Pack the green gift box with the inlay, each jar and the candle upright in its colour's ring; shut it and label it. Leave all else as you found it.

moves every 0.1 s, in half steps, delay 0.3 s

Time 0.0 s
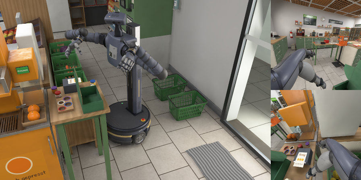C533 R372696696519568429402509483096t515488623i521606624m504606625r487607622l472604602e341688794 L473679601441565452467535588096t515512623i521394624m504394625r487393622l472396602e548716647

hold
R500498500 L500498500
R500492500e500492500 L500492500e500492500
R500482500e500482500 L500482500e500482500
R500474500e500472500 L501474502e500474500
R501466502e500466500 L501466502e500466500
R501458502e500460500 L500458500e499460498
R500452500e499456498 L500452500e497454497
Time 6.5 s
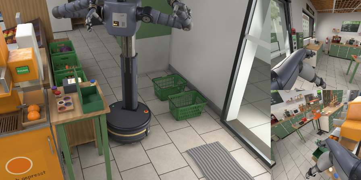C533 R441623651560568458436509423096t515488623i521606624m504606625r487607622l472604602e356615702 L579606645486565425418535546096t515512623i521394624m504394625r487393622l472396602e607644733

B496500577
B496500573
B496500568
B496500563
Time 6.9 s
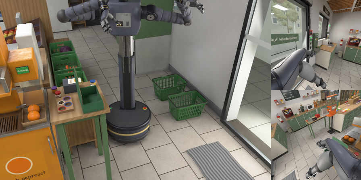C533 R469623648568568474457509410096t515488623i521606624m504606625r487607622l472604602e374615678 L605606675504565424409535525096t515512623i521394624m504394625r487393622l472396602e611644767

B497500558
B497500551
B498500544
R497500499 B498500536
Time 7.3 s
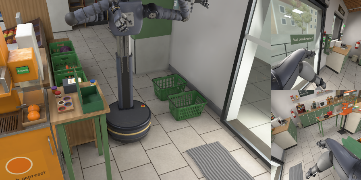C533 R493623651572568488475509404096t515488623i521606624m504606625r487607622l472604602e393615662 L620606705519565426406535506096t515512623i521394624m504394625r487393622l472396602e608644795

L497500497 B498500528
B499500520
R496500499 B499500512
L499498496 B500500505
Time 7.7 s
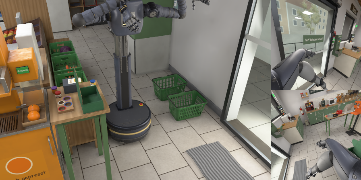C533 R507623655573568497487509401096t515488623i521606624m504606625r487607622l472604602e405615654 L626606724528565429406535494096t515512623i521394624m504394625r487393622l472396602e604644810

B504500501
B512500500
B521500499
B529500498
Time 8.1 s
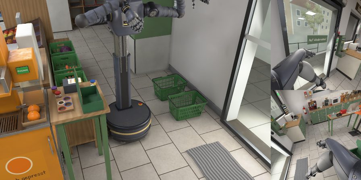C533 R510623657573568499491509401096t515488623i521606624m504606625r487607622l472604602e407615652 L627606729531565430407535491096t515512623i521394624m504394625r487393622l472396602e603643813

B536500498
B543500498
B550500498
R499500498 B555500499
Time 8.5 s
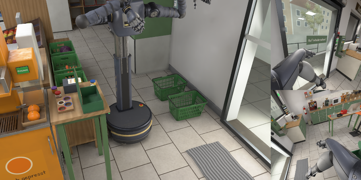C533 R514623648573568499491509401096t515488623i521606624m504606625r487607622l472604602e412615641 L631605721531565430407535491096t515512623i521394624m504394625r487393622l472396602e607643802

B560500499
B565500500
B569500500
B571500500
